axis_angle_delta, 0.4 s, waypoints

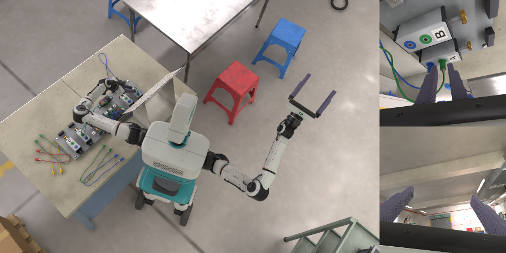R 383 -534 861, 74 -25 62, -13 -96 -23, 128. L 473 450 96, 51 -42 -75, 61 79 -2, 22. Base. Camera -581 -115 1995, 44 5 -90, 31 -94 10

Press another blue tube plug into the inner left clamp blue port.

right position: -0.1 0.0 0.0
left position: -4.5 4.6 8.1; rotation: -0.19 0.55 0.81 5.0
